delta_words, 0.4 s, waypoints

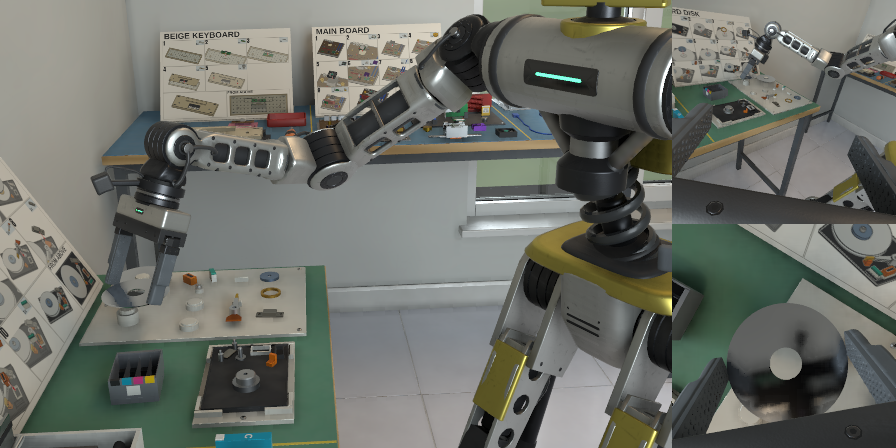R -299 452 986, -29 90 -31, -74 -1 67, 94. L 310 253 618, -73 10 68, 68 3 73, 110. Base. Camera 1327, -1 35 94, 100 3 0

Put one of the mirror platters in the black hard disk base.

R right 106 up 1 near 104 ccw 3 close 8 L right 0 B500500500
